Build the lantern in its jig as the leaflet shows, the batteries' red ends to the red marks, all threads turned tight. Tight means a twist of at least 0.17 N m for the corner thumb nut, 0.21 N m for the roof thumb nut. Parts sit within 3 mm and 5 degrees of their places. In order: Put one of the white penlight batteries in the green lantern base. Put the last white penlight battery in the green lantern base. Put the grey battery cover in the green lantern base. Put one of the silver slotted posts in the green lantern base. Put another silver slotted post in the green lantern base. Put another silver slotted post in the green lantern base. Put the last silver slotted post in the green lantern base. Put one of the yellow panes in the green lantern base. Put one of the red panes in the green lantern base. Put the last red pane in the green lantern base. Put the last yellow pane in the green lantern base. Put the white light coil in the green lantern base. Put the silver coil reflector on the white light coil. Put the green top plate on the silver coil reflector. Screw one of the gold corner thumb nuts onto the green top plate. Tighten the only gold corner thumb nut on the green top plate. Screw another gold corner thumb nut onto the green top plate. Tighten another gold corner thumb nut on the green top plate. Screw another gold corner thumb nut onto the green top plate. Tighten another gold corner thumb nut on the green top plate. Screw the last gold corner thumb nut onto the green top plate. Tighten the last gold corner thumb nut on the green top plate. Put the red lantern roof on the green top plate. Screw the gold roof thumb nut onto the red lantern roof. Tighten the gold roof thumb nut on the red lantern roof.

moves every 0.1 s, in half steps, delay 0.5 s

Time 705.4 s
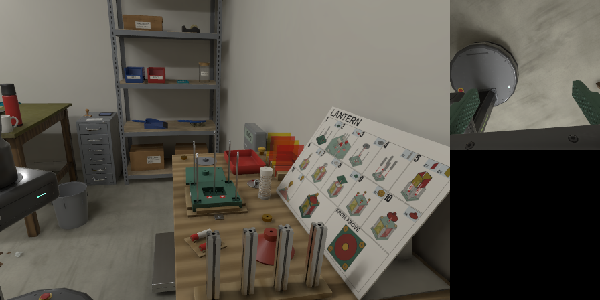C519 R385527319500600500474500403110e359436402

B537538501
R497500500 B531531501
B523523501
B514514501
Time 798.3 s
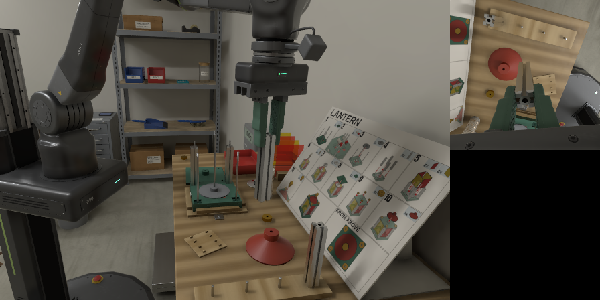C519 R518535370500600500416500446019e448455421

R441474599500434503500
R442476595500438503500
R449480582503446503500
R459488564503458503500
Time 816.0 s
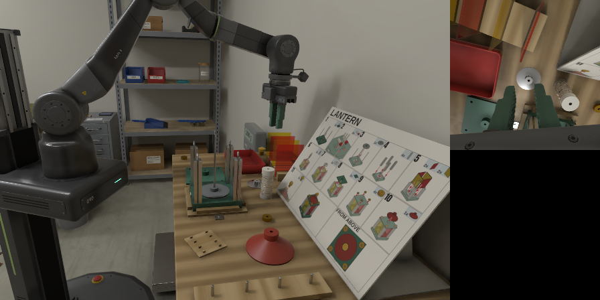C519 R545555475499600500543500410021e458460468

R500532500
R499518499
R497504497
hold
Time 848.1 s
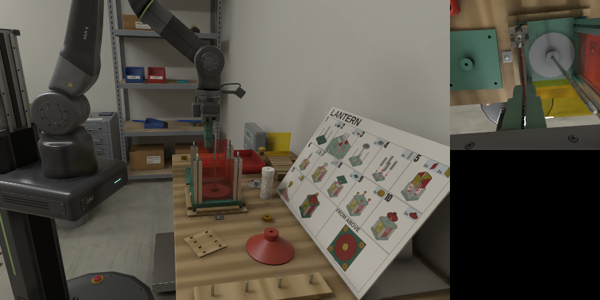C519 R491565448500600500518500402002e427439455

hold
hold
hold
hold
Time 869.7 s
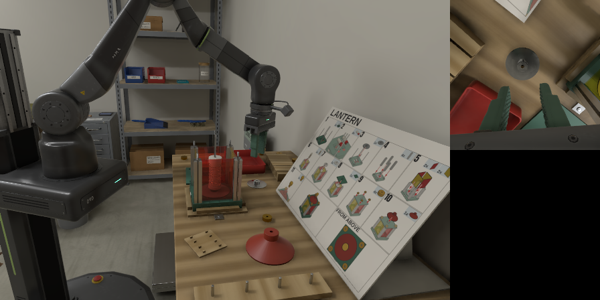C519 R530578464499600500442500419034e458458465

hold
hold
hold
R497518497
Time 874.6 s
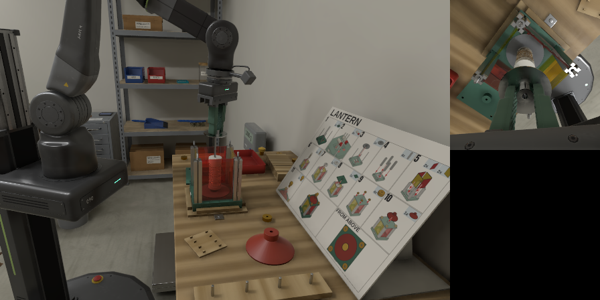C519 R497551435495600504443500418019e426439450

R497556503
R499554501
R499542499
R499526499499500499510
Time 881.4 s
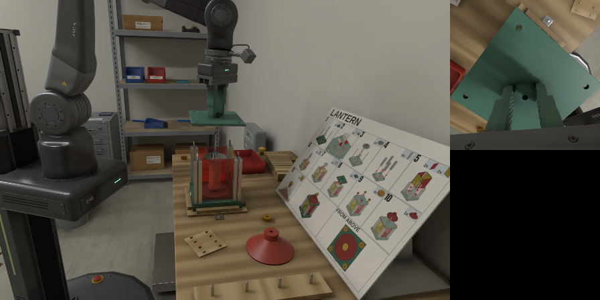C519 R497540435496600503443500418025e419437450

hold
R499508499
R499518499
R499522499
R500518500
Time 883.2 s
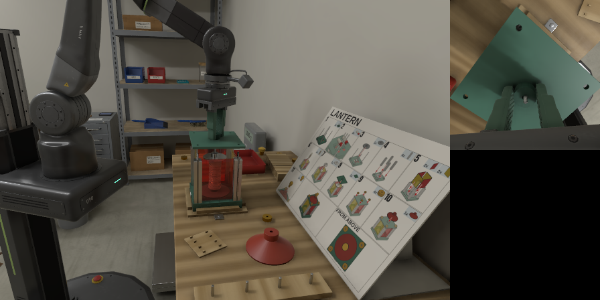C519 R497555435499600500444500417025e426439451

hold
hold
R499502499500502500500
R499508499500504500500
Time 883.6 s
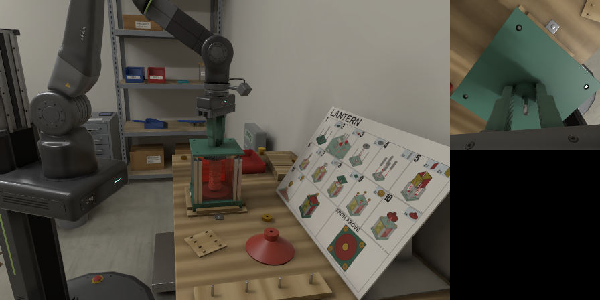C519 R497559436500600500443500418025e428440451

R497508500500498500500
R497504500500492500500
R497504500500496500500
R497502500500506500500
R497502500500504500500
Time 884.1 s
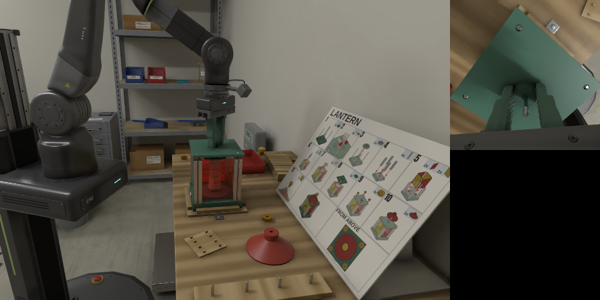C519 R497560435500600500442500418025e429440451

R500504500
R500502500500498500500
hold
hold
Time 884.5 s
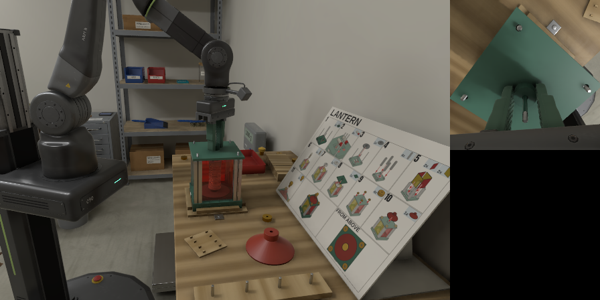C519 R497561435500600500444500417025e430441451

R499502501500500500510
hold
hold
hold
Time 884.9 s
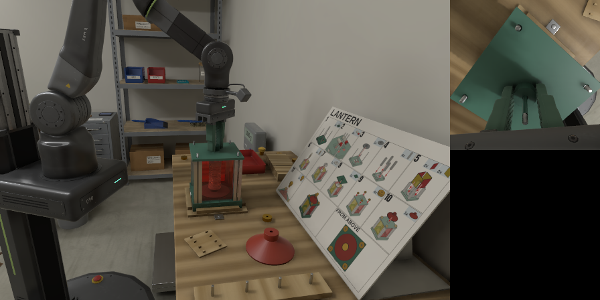C519 R497562435500600499443499418025e430441451

hold
hold
R499484499
R499458499
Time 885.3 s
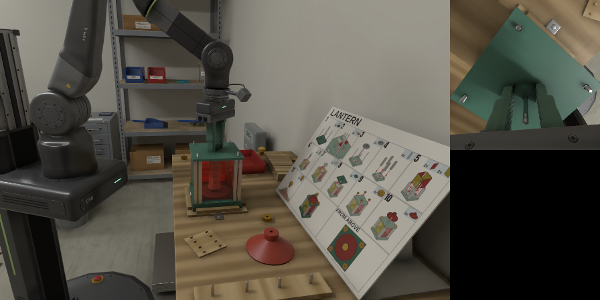C519 R497562435500600499443499418025e430441451

R497434500
R497420500
R503428508500494500504
R511454520500484500500
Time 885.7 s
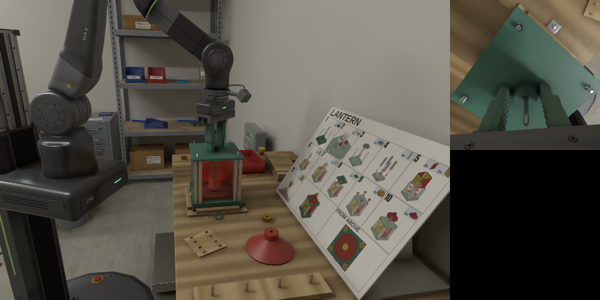C519 R497562436499600499443499418035e431441451

R524488541500470500500
R541516563500454500500
R554532582500442500500
R560538593501434499500
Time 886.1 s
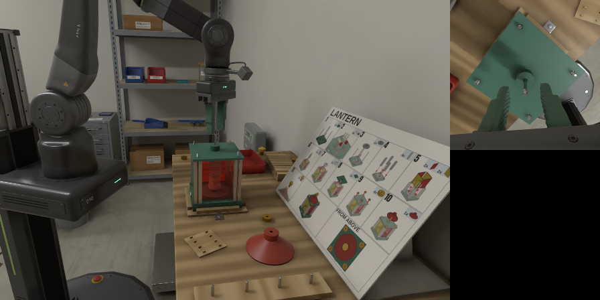C519 R497547436500600499443499418035e422438451

R561540597501430499500
R561540597500430500500
R561540597500430500500
R561538597503430500500
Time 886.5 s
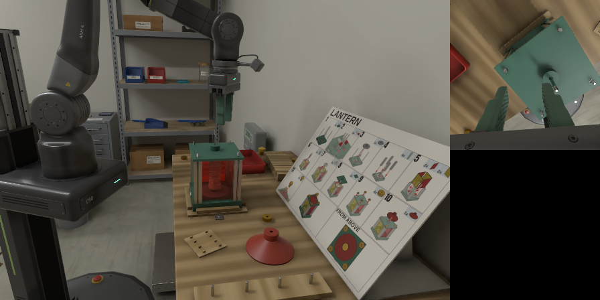C519 R504546447500600499468499405039e424439454

R563538596503430500500
R563540596501430499500
R560540596501430499500
R560538596501430499500
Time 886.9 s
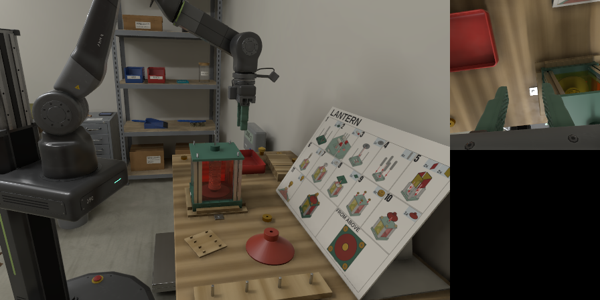C519 R518555468500600499521499402039e438445463

R563538596501430499500
R561538594501430499500
R561538594501430499500
R561538594501430499500
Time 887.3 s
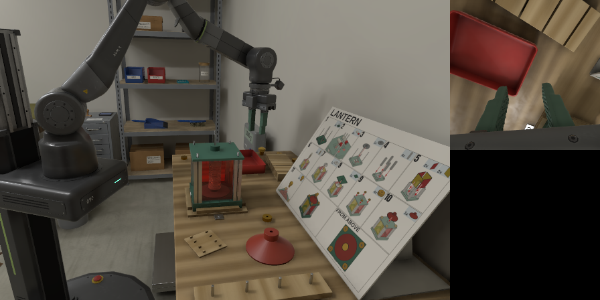C519 R532564490499600500568500427039e452456475

R558538592501434499500
R553534583501440499500
R541534563501454499500
R524540538501470499500
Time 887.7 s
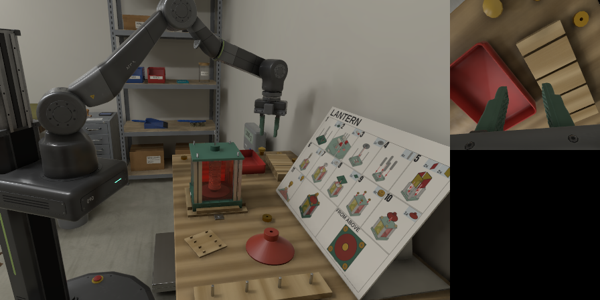C519 R546573511500600500596500472039e464472487

R513544518501484499500
R504540507
R500528500
hold
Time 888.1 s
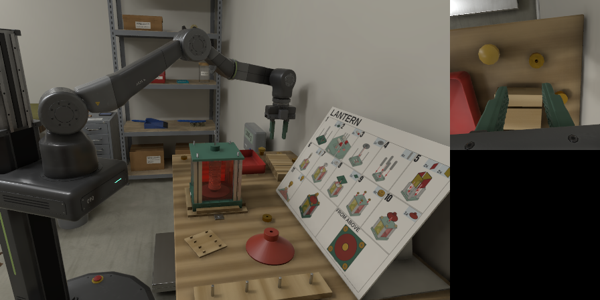C519 R559582531500600500598501520039e474495499

hold
R497496497
hold
hold
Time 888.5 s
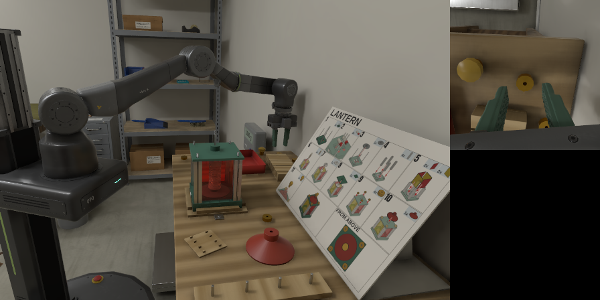C519 R561591535500600500595500530039e477507503

hold
hold
hold
hold
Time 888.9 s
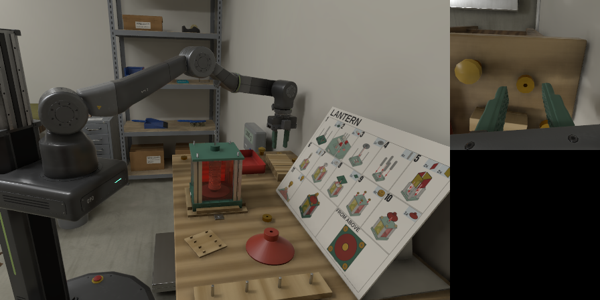C519 R561592535500600500595500530039e478508503

hold
R499516496
R499532493500502500500
R499536496
R499528499500500500475
R497516500
R499504499
hold
R497498497
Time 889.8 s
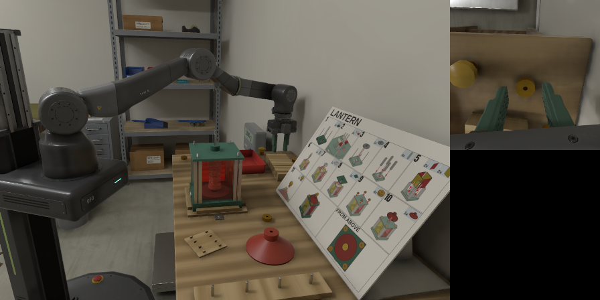C519 R562597534500600500596500529039e478509503

hold
hold
hold
hold
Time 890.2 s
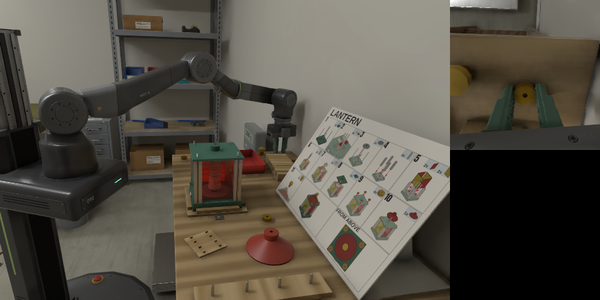C519 R562600534500600500596500530024e479512504

R494474494
R489450486500496500500
R476440468500486500500
R460444446500478500500
R449446427500472500500
R440446413500466500500
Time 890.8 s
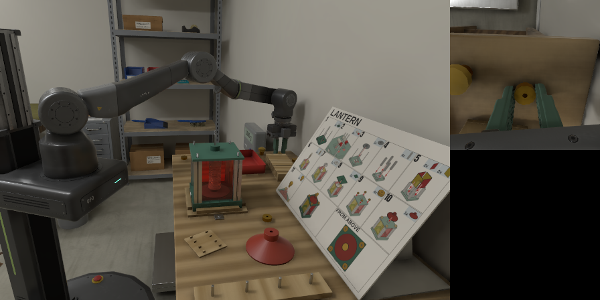C519 R561600534500600500596500530024e479512504

R437448410500464500500
R436448411499464501500
R436450411499464501500
R437450410500464500500
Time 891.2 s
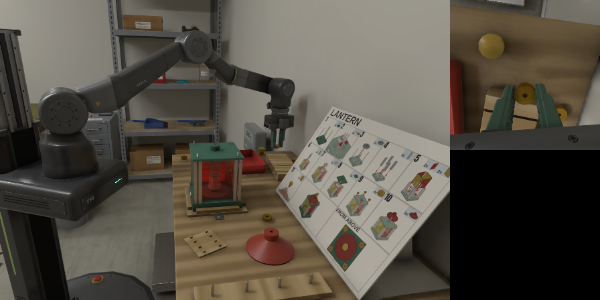C519 R555588525500600500591500541024e475496499

R436448408500464500500
R436448408499464501500
R436448411499464501500
R437450413500464500500
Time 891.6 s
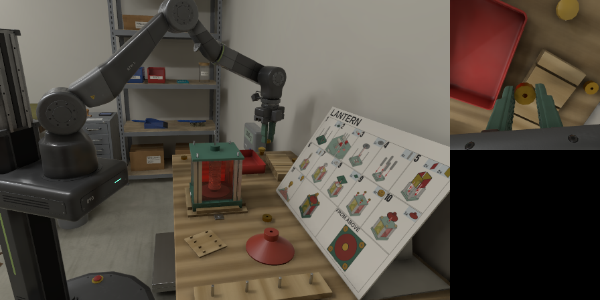C519 R542577506500600500577500564024e465474488

R437450410500464500500
R437450410499464501500
R440450413499466501500
R443452418500468500500
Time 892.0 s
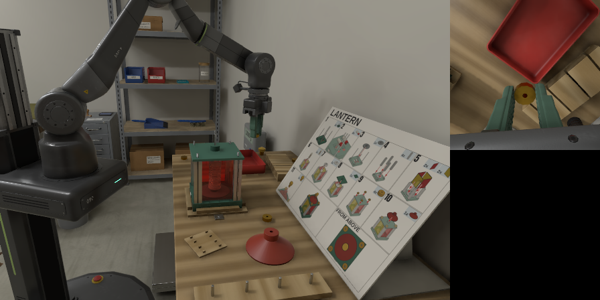C519 R528566486500600500556500583024e453457475

R450462431500472500500
R460474446499478501500
R477500466499486501500
R487526482500492500500
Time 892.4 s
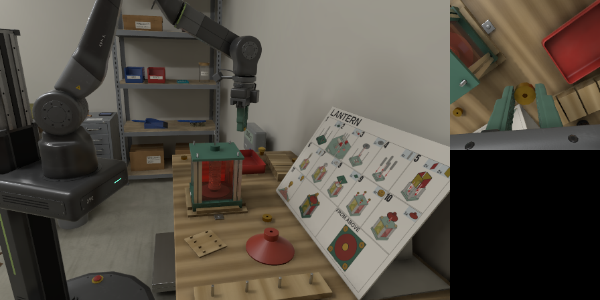C519 R515555466500600500531500595024e440446464

R493536493
R497534497
R500520500499500499500
hold
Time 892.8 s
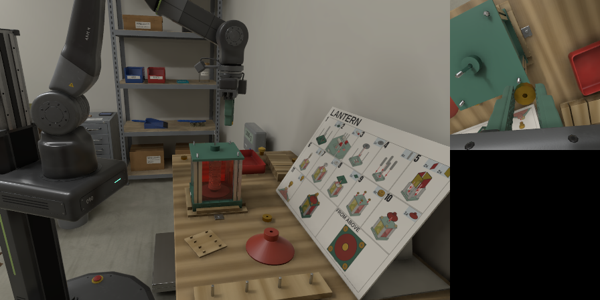C519 R505548452500600500513500599024e428440457

R497498500
hold
hold
R507506499
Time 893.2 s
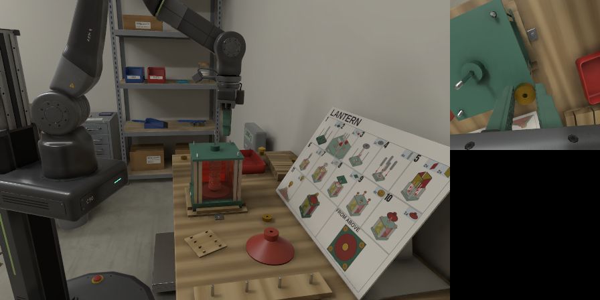C519 R505556451500600500510500599024e430441456

R513512499
R513514499
R507510499
R501508499
R497508500
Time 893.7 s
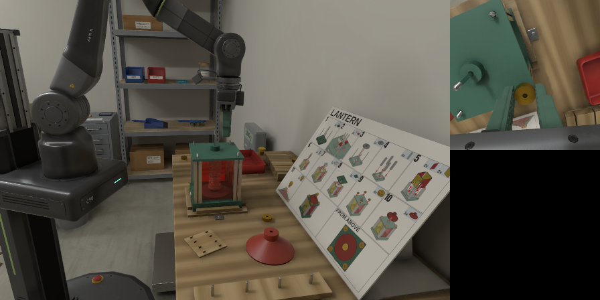C519 R505556451500600500510500599024e431441456

hold
hold
R499498499
hold
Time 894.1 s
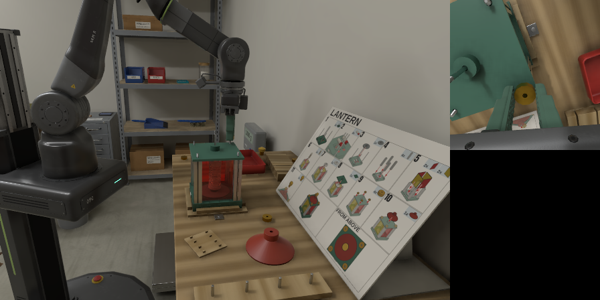C519 R507559451500600500510500599024e435443457

R499500499
R497504500500502500500
R497506500500512500500
R497504500500550500500
R497504500500588500500
R497504500500606500500
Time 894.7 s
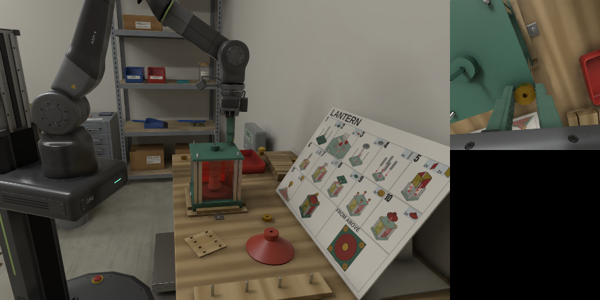C519 R507560451500600500510500599024e435443457

R497504500500610500500
R497504500500610500500
R497504500500610500500
R497504500500610500500
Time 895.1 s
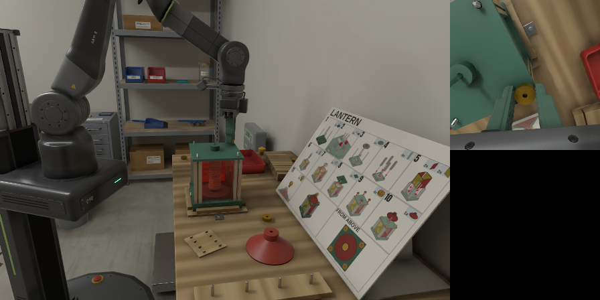C519 R507561451500600500535500593024e436443457

R499504501501610501500
R499504501501610501500
R500504500500608500500
R500504500500608500500
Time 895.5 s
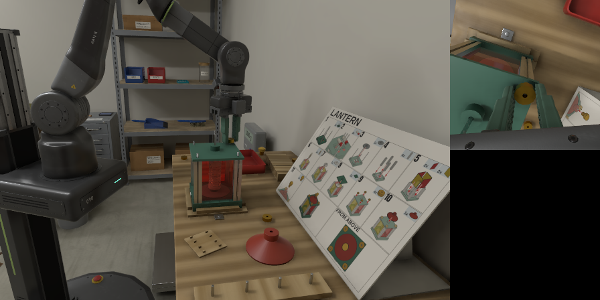C519 R507561451500600500588500547024e436443457

R500504500500610500500
R500504500500610500500
R500504500500610500500
R500504500500610500500
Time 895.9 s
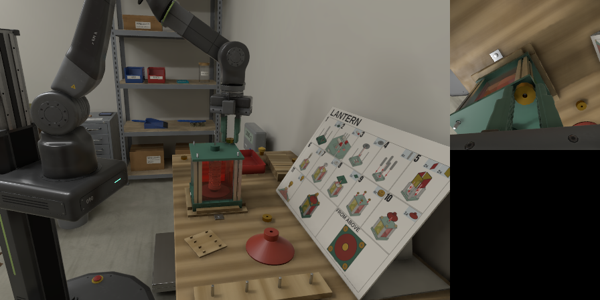C519 R507561451500600500594500467024e436443457

R500504500500610500500
R499504499500610500500
R499504499500610500500
R499504499500610500500
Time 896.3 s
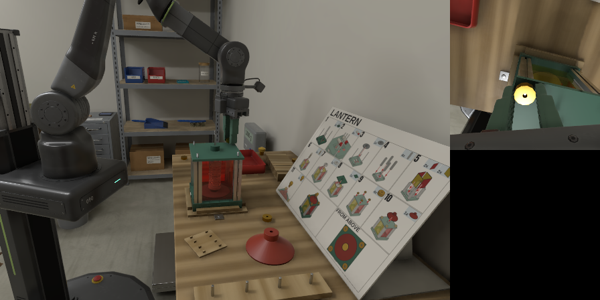C519 R507561451500600500540500408024e436444457

R499504499500610500500
R499504499500610500500
R499504499500610500500
R499504499500610500500
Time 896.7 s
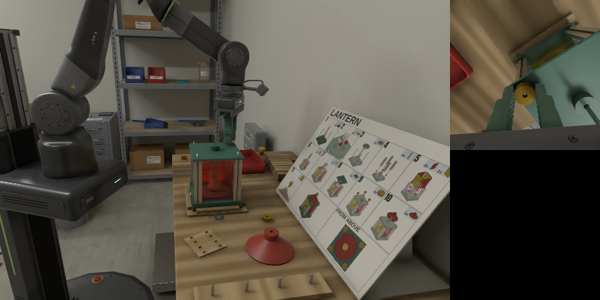C519 R507561451500600500459500409024e436443457

R499504499500610500500
R499504499500610500500
R499504499501610501500
R499504499501610501500
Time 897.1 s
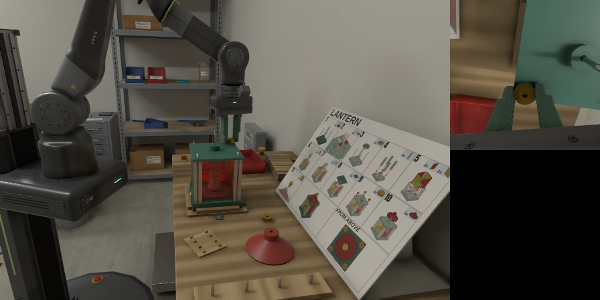C519 R507561451500600500405500468024e436443457

R499504499500602500510
R499504499500564500508
R499504499500524500500
hold
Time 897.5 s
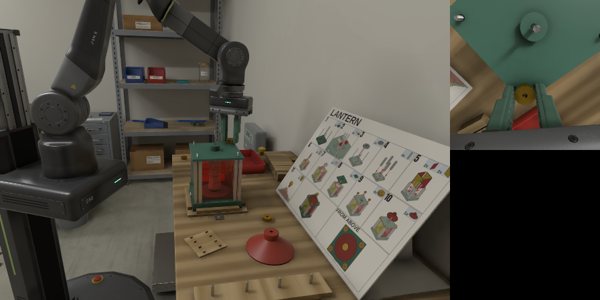C519 R507561451500600500413500549024e436443457

hold
hold
R497498500
hold
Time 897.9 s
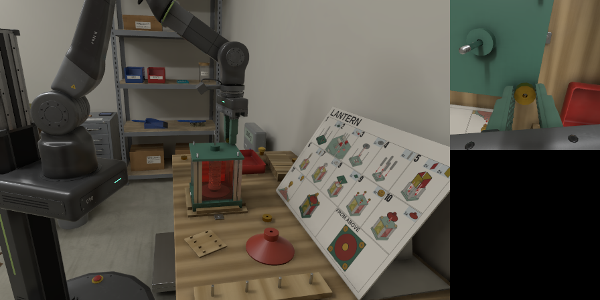C519 R507561451500600501463499593024e436443457

hold
R497496500500454500500
R497496500500408500500
R499496499500392500500
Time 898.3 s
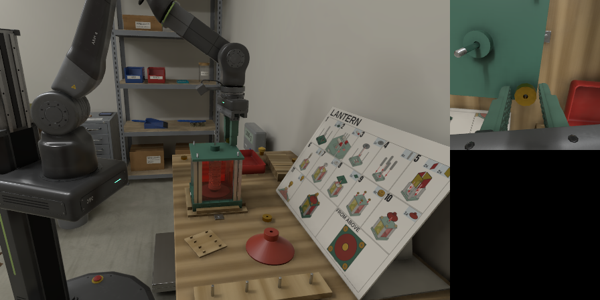C519 R507562451500600500465500594032e436444457

R499498499500390500500
R497498500500390500500
R497498500501392499500
R499500499501392499500
R499500499500390500500
